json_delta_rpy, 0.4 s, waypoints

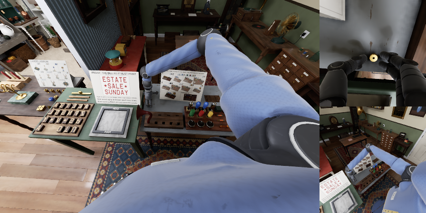R 764 -159 31, -1 0 -100, -93 36 1, 33, tips 0 -27 176, 15 28 178, -15 28 178. Base. Head -20 54. Camera 127 -30 876, 54 -20 -82, -34 -94 0

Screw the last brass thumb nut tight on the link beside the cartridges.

{"arm": {"position": {"x": 0.3, "y": 0.0, "z": -10.1}, "rotation": {"roll": 0.0, "pitch": -0.1, "yaw": 0.0}, "grip": 0.13, "thumb": {"thumb_x": 0.0, "thumb_y": 8.0, "thumb_z": 0.0}, "index": {"index_x": 0.0, "index_y": -6.2, "index_z": 0.0}, "middle": {"middle_x": 0.0, "middle_y": -6.3, "middle_z": 0.0}}}
